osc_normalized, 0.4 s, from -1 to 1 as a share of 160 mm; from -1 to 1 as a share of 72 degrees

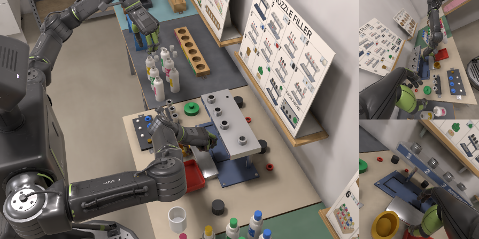R 531 72 71, 15 0 -99, 99 3 15, 68, tips 14 6 124, 24 88 126, 6 88 125, -10 40 66, -21 39 60. L 433 383 317, 0 1 -100, -50 86 0, 35, tips 15 -22 124, 23 -72 126, 6 -72 125, -10 -40 66, -21 -39 59. Base. Camera 287 -735 1151, 15 66 -74, 96 -27 -5

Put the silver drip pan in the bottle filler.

[0.052, 0.050, -0.042, 0.000, -0.001, 0.007, -0.42, 0.000, 0.000, 0.000, 0.000, 0.000, 0.000, 0.000, 0.000, 0.000, 0.000, 0.000, 0.000, 0.000, 0.000, 0.000, -0.002, -0.005, 0.000, -0.002, 0.000, -0.002, 0.28, 0.000, 0.000, 0.000, 0.000, 0.000, 0.000, 0.000, 0.000, 0.000, 0.000, 0.000, 0.000, 0.000, 0.000, 0.000, 0.000, 0.000, 0.000]
